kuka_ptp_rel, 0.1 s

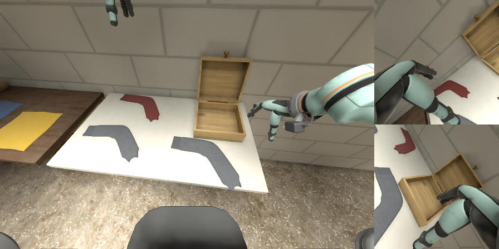R joints 60 93 -34 144 104 -86 83, 361 -227 1132, 0 0 -100, 97 26 0, 81, tips 13 -10 103, 18 89 104, 3 90 105. L joints 133 65 -82 92 134 -108 91, 468 142 1377, 0 0 -100, -100 0 0, 81, tips 13 10 103, 18 -89 104, 3 -90 105. Torso joints 300. Base. Head 0 45. Camera 109 0 1426, 66 0 -76, 0 -100 0

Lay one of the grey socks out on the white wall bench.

R: PTP_REL {A1 0.07, A2 -0.08, A3 -0.04, A4 0.00, A5 0.02, A6 -0.10, A7 0.08}
SET_base({forward -0.3, left 29.0, turn_left -1.01})
